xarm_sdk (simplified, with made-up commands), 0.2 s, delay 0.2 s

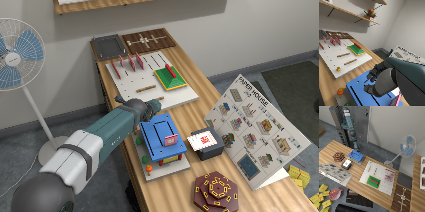R 445 -636 231, 36 0 -93, 7 -100 3, 16, tips 15 31 125, 24 62 125, 7 63 126. Base. Camera -65 -278 928, 54 -44 -72, -63 -78 1
arm.set_servo_cartesian([444.5, -636.4, 231.3, 178.5, -21.0, 4.6])
arm.set_gripper_position(145)
arm.move_thumb(14.8, 30.9, 124.6)
arm.move_index(23.7, 61.9, 125.3)
arm.move_middle(6.9, 62.7, 125.9)
base.move(0.0, 0.0, 0.0)

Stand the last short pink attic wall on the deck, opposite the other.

arm.set_servo_cartesian([444.6, -636.5, 231.1, 178.5, -21.0, 4.6])
arm.set_gripper_position(149)
arm.move_thumb(14.8, 30.7, 124.7)
arm.move_index(23.7, 62.7, 125.3)
arm.move_middle(6.9, 63.6, 125.9)
base.move(115.7, -2.3, -2.3)
